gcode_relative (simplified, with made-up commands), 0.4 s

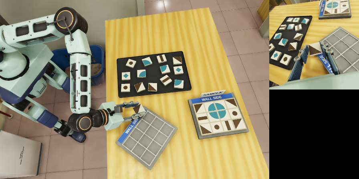R 621 77 88, 44 63 -64, 82 -58 -1, 44. Base. Camera 794 -154 880, -26 36 -90, 90 43 -9

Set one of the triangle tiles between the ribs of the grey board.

G91 G1 X12.8 Y-94.2 Z-9.0 A0.0 B-0.3 C14.7 S35.8
